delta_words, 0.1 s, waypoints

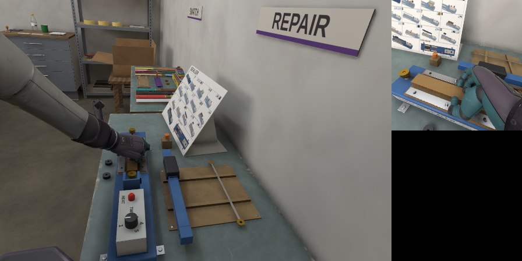R -176 449 672, -11 85 51, 97 -2 24, 15, tips 17 25 107, 18 66 108, 7 44 71, -10 40 64, -21 39 58. Base. Camera 511, 4 45 89, 100 -8 0

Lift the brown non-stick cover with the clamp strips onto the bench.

R tipaway 1 tipleft 1 close 15t500506498i501494498m500500497r500500497l500500498 B500501500
